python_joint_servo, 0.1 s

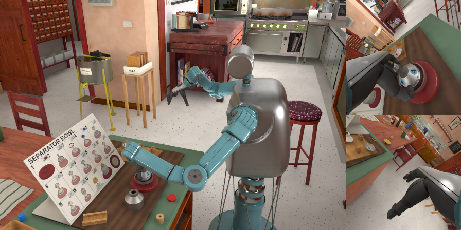R joints 62 43 -35 128 47 -109 52, 486 -220 1011, 0 0 -100, 100 0 0, 96, tips 15 -12 123, 21 106 124, 4 106 125. L joints 46 47 -21 84 86 -89 -61, 512 324 871, 0 0 -100, -26 97 0, 39, tips 16 -10 115, 15 -84 116, 7 -45 62. Torso joints 262. Base. Camera 54 1303 1697, 26 -86 -44, -96 -29 -1
right.servo_j([1.091, 0.751, -0.603, 2.234, 0.826, -1.895, 0.907])
right.gripper.move(0.096)
right.move_thumb(0.015, -0.012, 0.123)
right.move_index(0.021, 0.106, 0.124)
right.move_middle(0.004, 0.106, 0.125)
left.servo_j([0.804, 0.814, -0.365, 1.459, 1.495, -1.556, -1.060])
left.gripper.move(0.039)
left.move_thumb(0.016, -0.010, 0.115)
left.move_index(0.015, -0.084, 0.116)
left.move_middle(0.007, -0.045, 0.062)
torso.move(0.262)
base.move(0.000, 0.000, 0.000)

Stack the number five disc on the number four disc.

left.servo_j([0.814, 0.820, -0.360, 1.473, 1.500, -1.567, -1.037])
left.move_thumb(0.015, -0.010, 0.115)
